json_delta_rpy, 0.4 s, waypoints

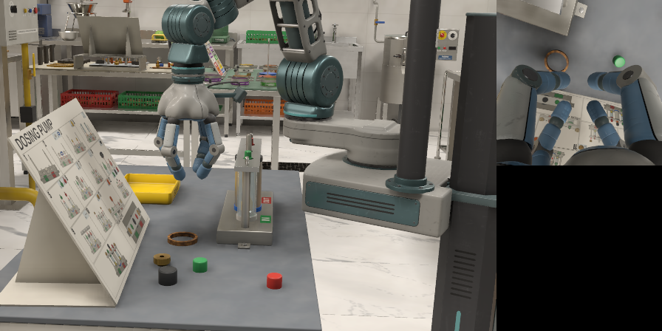R 295 373 164, -1 -1 -100, -3 100 -1, 39, tips 0 -29 158, 28 0 157, 0 28 158, -29 0 157. Base. Camera -407 1343 463, 49 -84 -24, -86 -51 3

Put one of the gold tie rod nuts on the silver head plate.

{"arm": {"position": {"x": -1.6, "y": 83.9, "z": -90.6}, "rotation": {"roll": 0.5, "pitch": -0.4, "yaw": 6.9}, "grip": 0.25, "thumb": {"thumb_x": 0.0, "thumb_y": -0.5, "thumb_z": 0.2}, "index": {"index_x": 1.0, "index_y": 0.0, "index_z": 0.4}, "middle": {"middle_x": 0.0, "middle_y": 1.1, "middle_z": 0.4}, "ring": {"ring_x": -1.1, "ring_y": 0.0, "ring_z": 0.4}}, "base": {"forward": 0.0, "left": 0.1, "turn_left": 0.0}}
